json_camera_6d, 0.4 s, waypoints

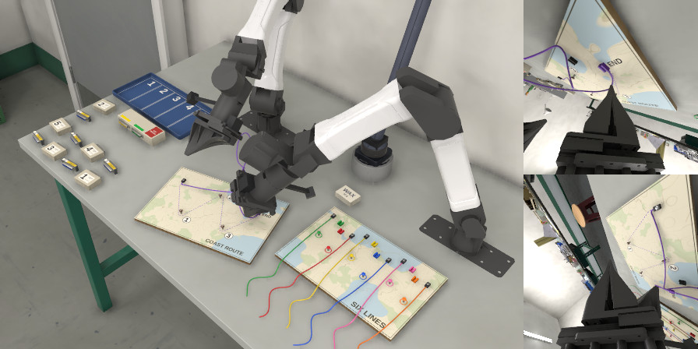R -166 -54 1297, -47 88 -2, 51 29 81, 0. L -28 89 1287, -62 49 61, 13 83 -54, 0. Camera 951, -1 -75 -66
{"right": {"position": [-0.166, -0.054, 1.297], "rotation": [-0.718, -0.371, 0.589, 0.514, 0.288, 0.808], "gripper": 0.000}, "left": {"position": [-0.028, 0.089, 1.287], "rotation": [0.774, 0.258, 0.578, 0.127, 0.832, -0.541], "gripper": 0.000}}

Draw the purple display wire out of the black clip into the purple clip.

{"right": {"position": [-0.165, -0.054, 1.297], "rotation": [-0.718, -0.371, 0.589, 0.514, 0.288, 0.808], "gripper": 0.000}, "left": {"position": [-0.025, 0.088, 1.290], "rotation": [0.775, 0.258, 0.576, 0.126, 0.831, -0.542], "gripper": 0.000}}
